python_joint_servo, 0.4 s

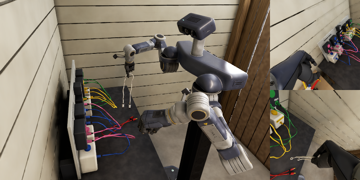R joints 91 104 -85 116 84 -105 121, 313 -431 363, -1 19 -98, -16 -97 -18, 0, tips 14 41 125, 17 50 125, 6 45 63, -10 43 56, -22 41 51. L joints 82 77 -39 100 103 -95 -5, 407 342 511, 12 -25 -96, -88 43 -22, 12, tips 15 -28 124, 16 -66 125, 6 -44 75, -10 -40 66, -21 -39 59. Torso joints 730. Base. Camera 598 864 1014, -22 -83 -51, -97 24 2
right.servo_j([1.592, 1.811, -1.477, 2.019, 1.459, -1.835, 2.108])
right.gripper.move(0.000)
right.move_thumb(0.014, 0.041, 0.125)
right.move_index(0.017, 0.050, 0.125)
right.move_middle(0.006, 0.045, 0.063)
right.move_ring(-0.010, 0.043, 0.056)
right.move_little(-0.022, 0.041, 0.051)
left.servo_j([1.424, 1.337, -0.675, 1.739, 1.798, -1.657, -0.089])
left.gripper.move(0.012)
left.move_thumb(0.015, -0.028, 0.124)
left.move_index(0.016, -0.066, 0.125)
left.move_middle(0.006, -0.044, 0.075)
left.move_ring(-0.010, -0.040, 0.066)
left.move_little(-0.021, -0.039, 0.059)
torso.move(0.730)
base.move(0.000, 0.000, 0.000)

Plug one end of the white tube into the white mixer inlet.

right.servo_j([1.497, 1.789, -1.540, 1.947, 1.465, -1.881, 2.344])
right.move_thumb(0.016, 0.055, 0.120)
right.move_index(0.019, 0.037, 0.120)
right.move_little(-0.021, 0.041, 0.051)
left.servo_j([1.426, 1.334, -0.676, 1.741, 1.797, -1.657, -0.090])
left.move_index(0.015, -0.066, 0.125)
